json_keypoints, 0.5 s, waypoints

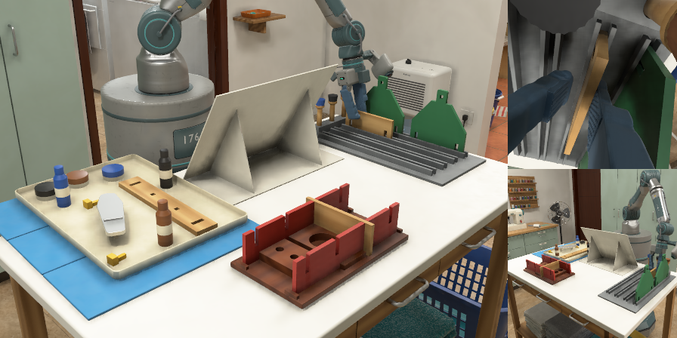R 457 424 925, 28 -2 -96, 5 100 0, 23. Base. Camera 1409 -1034 1513, -63 66 -41, 72 69 -1
{"arm": {"points": [424.1, 426.2, 1040.1, 456.2, 402.7, 924.9, 458.5, 445.7, 924.8]}, "base": [0.0, 0.0, 0.000]}

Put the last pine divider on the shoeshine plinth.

{"arm": {"points": [424.8, 425.4, 1039.1, 456.7, 413.9, 923.5, 457.8, 434.0, 923.6]}, "base": [0.1, 0.0, 0.000]}
